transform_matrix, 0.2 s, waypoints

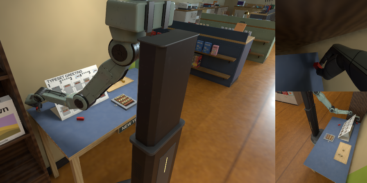R 821 177 42, 40 -38 -83, 80 60 10, 1, tips 20 41 148, 21 70 150, 8 52 82, -14 49 73. Base. Camera -408 494 835, 55 -65 -51, -75 -67 4
matrix: -0.459 0.795 0.397 0.821 0.704 0.598 -0.383 0.177 -0.542 0.104 -0.834 0.042; gripper: 0.001; thumb: 0.020 0.041 0.148; index: 0.021 0.070 0.150; middle: 0.008 0.052 0.082; ring: -0.014 0.049 0.073
base: 0.000 0.000 0.000

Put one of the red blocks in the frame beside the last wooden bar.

matrix: -0.458 0.796 0.397 0.796 0.704 0.597 -0.384 0.178 -0.543 0.103 -0.834 0.048; gripper: 0.000; thumb: 0.021 0.054 0.144; index: 0.024 0.057 0.146; middle: 0.008 0.052 0.078; ring: -0.014 0.050 0.070
